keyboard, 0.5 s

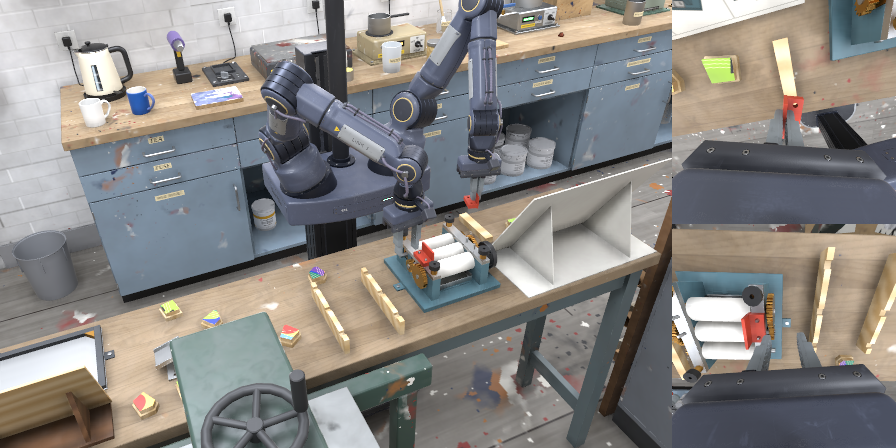R 132 819 1086, -1 100 1, -88 0 -48, 36. L 359 866 1378, 0 100 0, -100 0 -10, 4. Base. Camera 964, -3 57 82, 100 5 0

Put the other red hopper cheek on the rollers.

R> a105 f5 s41 q16 z32 L> a12 r43 s35 e39 x4
